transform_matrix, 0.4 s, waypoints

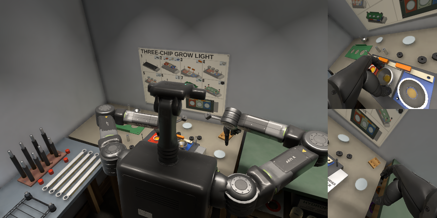R 483 -129 153, 0 0 -100, 100 -2 0, 67, tips 15 6 124, 24 87 126, 6 87 125, -10 40 66, -21 39 60. L 471 192 68, 10 -10 -99, -72 -69 0, 67, tips 15 -6 124, 24 -87 126, 6 -88 126, -10 -41 65, -22 -39 59. Base. Camera -407 -222 896, 76 37 -54, 39 -92 -7
right matrix: 0.024 1.000 -0.002 0.483 1.000 -0.024 0.000 -0.129 0.000 -0.002 -1.000 0.153; gripper: 0.067; thumb: 0.015 0.006 0.124; index: 0.024 0.087 0.126; middle: 0.006 0.087 0.125; ring: -0.010 0.040 0.066; little: -0.021 0.039 0.060
left matrix: 0.684 -0.723 0.098 0.471 -0.717 -0.691 -0.097 0.192 0.138 -0.004 -0.990 0.068; gripper: 0.067; thumb: 0.015 -0.006 0.124; index: 0.024 -0.087 0.126; middle: 0.006 -0.088 0.126; ring: -0.010 -0.041 0.065; little: -0.022 -0.039 0.059
base: 0.000 0.000 0.000

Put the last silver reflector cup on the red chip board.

right matrix: 0.024 1.000 -0.002 0.483 1.000 -0.024 0.000 -0.129 0.000 -0.002 -1.000 0.152; index: 0.024 0.088 0.126; middle: 0.006 0.088 0.125
left matrix: 0.487 -0.874 0.005 0.490 -0.874 -0.487 -0.004 0.190 0.006 -0.003 -1.000 0.154; thumb: 0.015 -0.005 0.124; index: 0.024 -0.088 0.126; ring: -0.010 -0.040 0.066; little: -0.021 -0.039 0.059
